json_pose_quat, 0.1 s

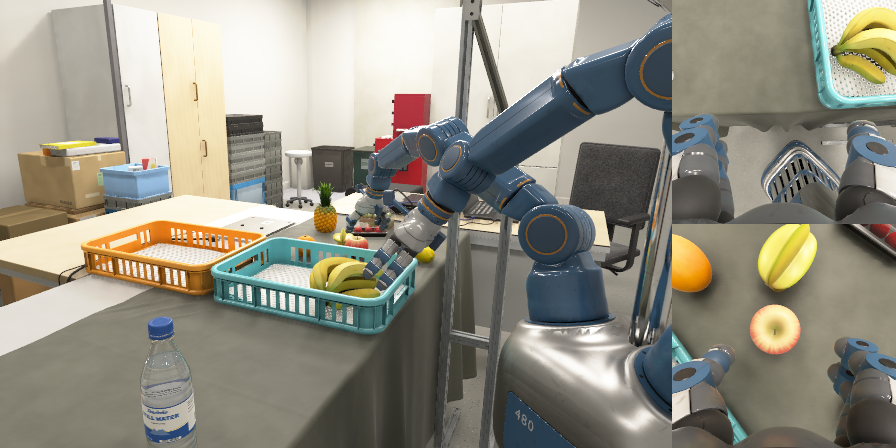R 159 -832 114, 7 -37 -93, -98 -19 0, 92, tips 0 -58 116, 15 56 118, -15 57 117. L 356 -216 222, 40 -39 -83, -70 -72 0, 115, tips 0 72 115, 15 -71 117, -15 -71 118. Camera 717 531 516, -31 -91 -26, -95 32 0
{"right": {"position": [0.159, -0.832, 0.114], "rotation": [0.121, 0.758, -0.624, 0.149], "gripper": 0.092, "thumb": [0.000, -0.058, 0.116], "index": [0.015, 0.056, 0.118], "middle": [-0.015, 0.057, 0.117]}, "left": {"position": [0.356, -0.216, 0.222], "rotation": [0.112, 0.886, -0.360, 0.271], "gripper": 0.115, "thumb": [0.000, 0.072, 0.115], "index": [0.015, -0.071, 0.117], "middle": [-0.015, -0.071, 0.118]}}

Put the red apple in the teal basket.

{"right": {"position": [0.168, -0.840, 0.094], "rotation": [0.124, 0.760, -0.619, 0.150], "index": [0.015, 0.056, 0.117], "middle": [-0.015, 0.056, 0.118]}, "left": {"position": [0.356, -0.217, 0.222], "index": [0.015, -0.071, 0.118], "middle": [-0.015, -0.071, 0.117]}}
